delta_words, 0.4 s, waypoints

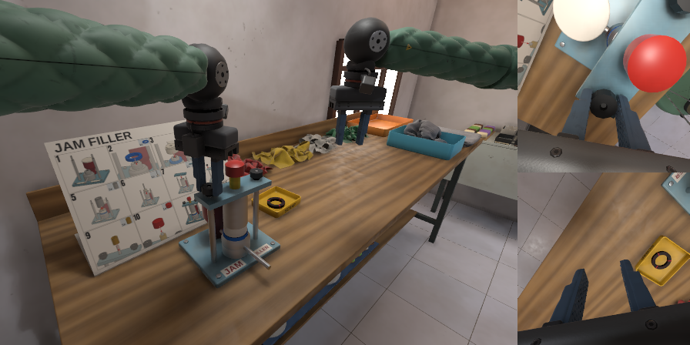R 221 182 594, 0 100 -1, -100 0 -6, 39. L -93 238 448, 0 100 0, 89 0 -45, 28. Base. Camera 443, 1 42 91, 100 -2 0

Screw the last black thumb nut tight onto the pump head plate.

R up 1 tipaway 0 L down 2 cw 54 close 10 B500500500
